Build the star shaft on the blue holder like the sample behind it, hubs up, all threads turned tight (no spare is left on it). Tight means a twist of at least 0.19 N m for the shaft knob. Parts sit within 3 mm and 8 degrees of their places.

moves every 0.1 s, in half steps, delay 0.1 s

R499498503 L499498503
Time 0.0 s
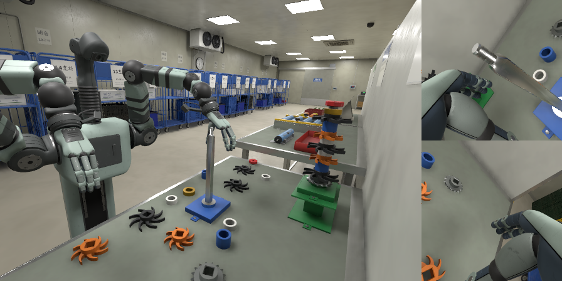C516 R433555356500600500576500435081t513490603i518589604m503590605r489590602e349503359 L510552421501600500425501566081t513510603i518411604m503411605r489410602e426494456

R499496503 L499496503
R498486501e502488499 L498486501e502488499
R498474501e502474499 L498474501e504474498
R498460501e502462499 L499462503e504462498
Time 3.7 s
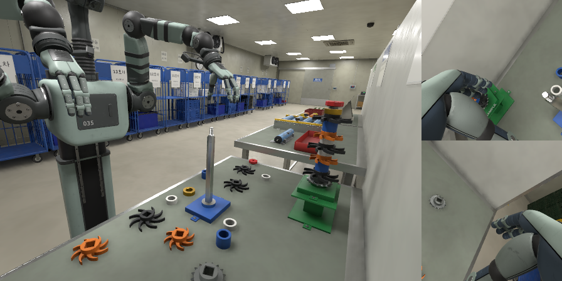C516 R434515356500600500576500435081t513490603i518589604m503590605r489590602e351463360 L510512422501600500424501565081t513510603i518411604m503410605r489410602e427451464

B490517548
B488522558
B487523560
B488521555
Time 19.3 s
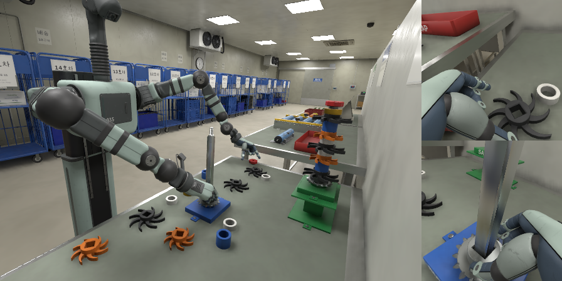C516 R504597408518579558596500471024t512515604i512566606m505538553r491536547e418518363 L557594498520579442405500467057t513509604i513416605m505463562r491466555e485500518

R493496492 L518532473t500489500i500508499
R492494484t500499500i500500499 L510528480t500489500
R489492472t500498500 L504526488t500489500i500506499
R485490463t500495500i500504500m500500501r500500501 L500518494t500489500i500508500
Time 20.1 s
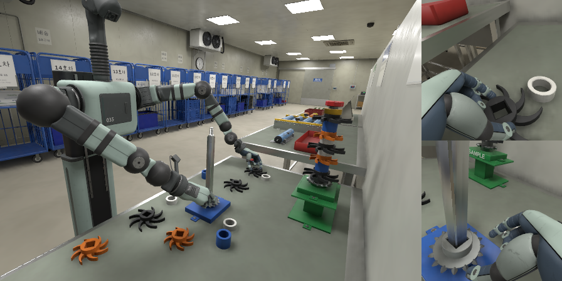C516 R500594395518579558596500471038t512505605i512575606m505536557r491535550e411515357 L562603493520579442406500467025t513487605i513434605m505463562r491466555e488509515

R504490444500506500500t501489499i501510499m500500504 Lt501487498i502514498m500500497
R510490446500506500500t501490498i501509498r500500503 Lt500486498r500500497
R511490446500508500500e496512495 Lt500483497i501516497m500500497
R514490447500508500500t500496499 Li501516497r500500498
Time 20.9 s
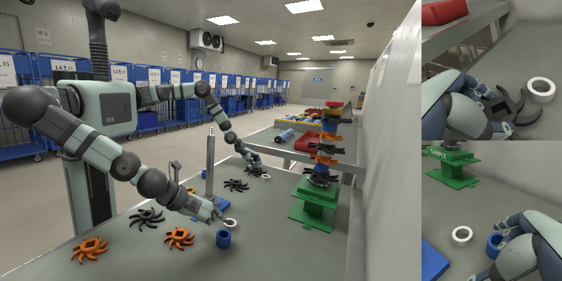C516 R506590372523579557592501461061t513489603i513589604m505536562r491534555e409517355 L561599492520579442406500467024t513486605i513436605m505463557r491466550e486503514

R510490454499506498500 L466412448500514500500
R510494461499506498500 L460414435500522500500
R509494470500506500500 L458420432500528500500m500500498r500499498
R503496484 L458426432500528500500
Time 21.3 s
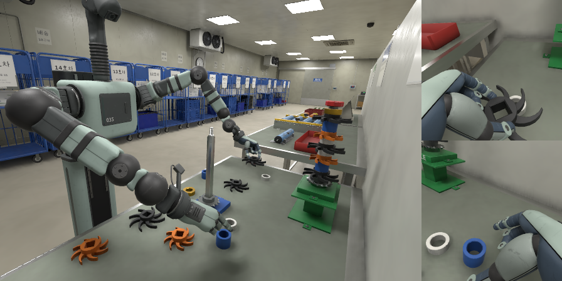C516 R509589362526579556590500457061t513489603i513589604m505536562r491534555e410518356 L554581481513579440402500479024t513486605i513436605m505463555r491465549e480487511

L458428432500528500500
L456426430500530500500
L456424430500530500500
L458426432498528501500
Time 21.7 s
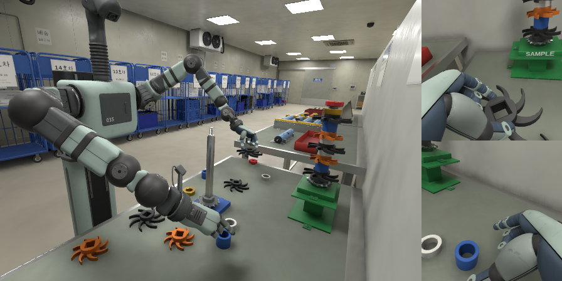C516 R509588361527579555590500456061t513489603i513589604m505536562r491534555e410518356 L545565465500579439400500500024t513486605i513436605m505463553r491464547e473476507

L458426430498528501500
L458426430500528500500
L458426432500530500500
L458426432500530500500
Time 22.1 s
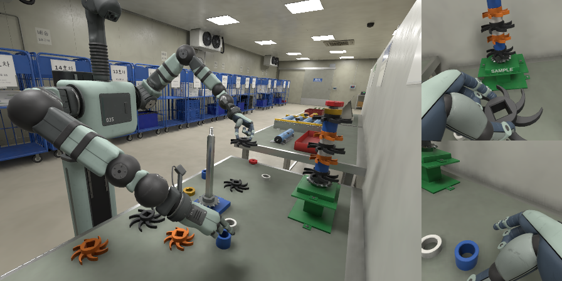C516 R509588361527579555590500456061t513489603i513589604m505536562r491534555e410518356 L535549450487579440402500521024t513486605i513436605m505463553r491464547e466468504

L458424430500528500500e477482476
L458426430498528501500e480486477
L458428432498528501500
L463436441500524500500
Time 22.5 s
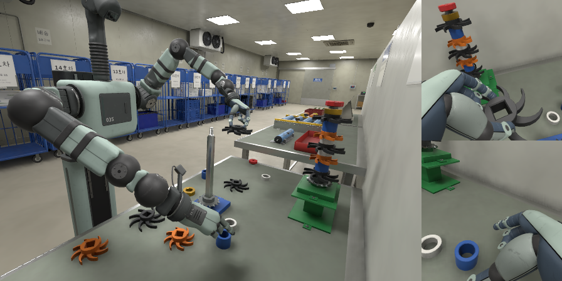C516 R509588361527579555590500456061t513489603i513589604m505536562r491534555e410518356 L526533434474579444409500542024t513486605i513436605m505463553r491464547e460464500

L470446453500520500500
L481470475500512500500
L493488492
L499498503498500501500
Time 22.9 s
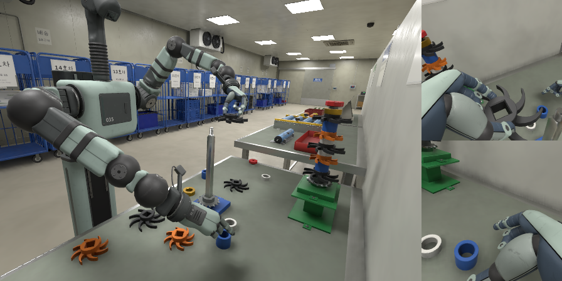C516 R509588361527579555590500456061t513489603i513589604m505536562r491534555e410518356 L521525426468579448415500553024t513486605i513436605m505463553r491464547e459464498

hold
hold
hold
L499500503
R499496503 L499500504
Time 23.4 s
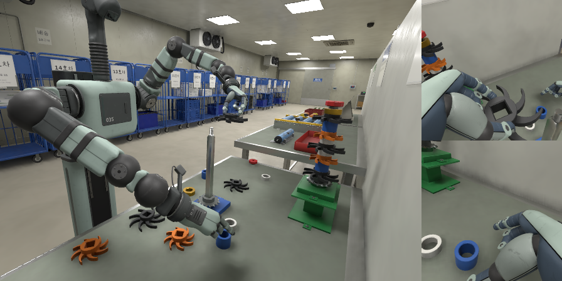C516 R509588361527579555590500456061t513489603i513589604m505536562r491534555e410518356 L521525426467579448415500553024t513486605i513436605m505463553r491464547e459464499

hold
hold
hold
R513512513t500507502i500498501 L472498480
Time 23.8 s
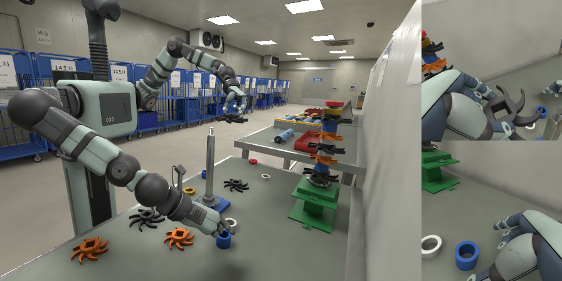C516 R509588361527579555590500456061t513489603i513589604m505536562r491534555e410518356 L521525426467579448415500553024t513486605i513436605m505463553r491464547e459464499

R524528522t500511502i500495502 L447498454
R525534525t500513501i500492501 L434498442
R521534525t500512500i500490501 L435500444
R513532519t500510500i500490500 L451506459
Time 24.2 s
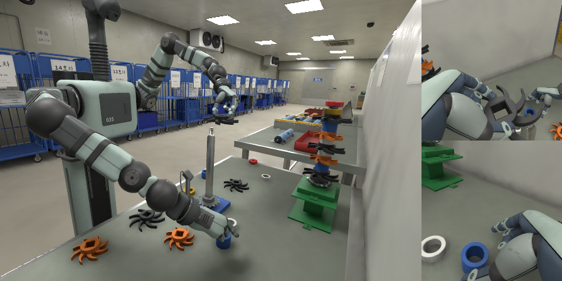C516 R515595366527579555590500456043t513503605i513580606m505536562r491534555e416524361 L509525415467579448415500553024t513486605i513436605m505463553r491464547e451460492

R507528515t500510500 L468512475t503483497m500499499r500499500
R503520509t500510500i500494499 L484526491
R502514506t500511500i500492500 L494538500
R499506503t500509500i500490500 L499544503
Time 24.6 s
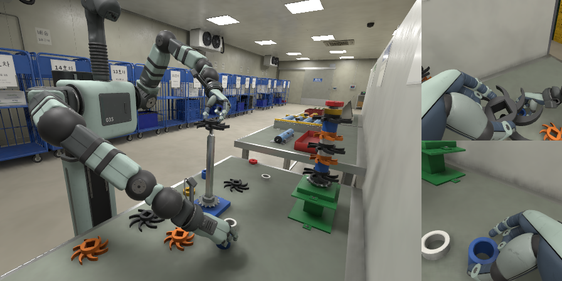C516 R516600368527579555590500456027t513514605i513571605m505536562r491534555e418529363 L504530411467579447415500553025t514486605i513436605m505462553r491463547e450461489

Rt500501500i500489500 L499546503
Ri500499500 L497556503
Rt500506498i500495499m500500499r500500499 L499566503
Rt501515497i501491498m500500497r500500497 L499580503t500484497i501517497
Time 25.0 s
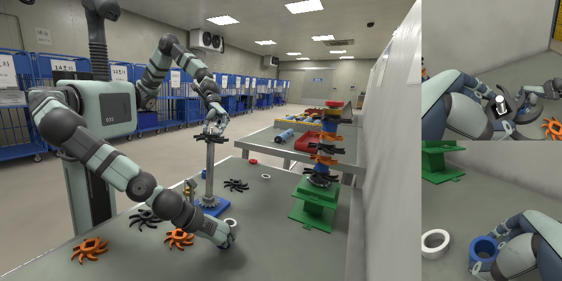C516 R516601367527579555590500456023t513515605i513566606m505536562r491534555e418529363 L505543411467579447415500553024t514486605i513435605m505462553r491463547e455465486

R499498503t501517496i501487497 L497594505
Rt501514497i501486498m500500497 L497598505
Rt501516497i501484498m500500497r500500498 L499598504e540560470
Rr500500498 L499598504
